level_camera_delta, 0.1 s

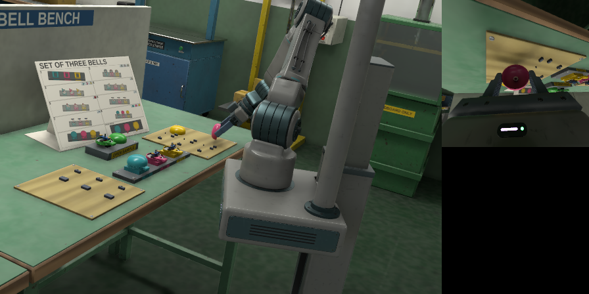R 78 549 1780, -65 76 3, -5 -1 -100, 58. Base. Camera 595, 5 32 94, 99 -15 0

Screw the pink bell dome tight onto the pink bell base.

R503503500501495520494 B500500500
